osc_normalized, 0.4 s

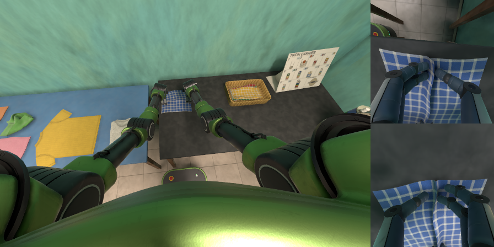R 723 -97 16, -3 -1 -100, -100 0 3, 22, tips 0 -15 143, 12 32 146, -12 16 145. L 723 99 14, -1 0 -100, 100 0 -1, 11, tips 0 14 141, 12 -14 144, -12 -13 144. Base. Camera 98 -6 867, 43 -5 -90, -11 -99 0

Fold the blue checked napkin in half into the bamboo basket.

[-0.002, 0.000, 0.002, 0.000, 0.000, 0.000, 0.54, 0.000, -0.082, 0.028, 0.000, -0.018, 0.010, 0.000, 0.072, 0.021, -0.002, 0.000, 0.002, 0.000, 0.000, 0.000, 0.53, 0.000, 0.071, 0.027, 0.000, -0.062, 0.019, 0.000, -0.073, 0.022, 0.000, 0.000, 0.000]
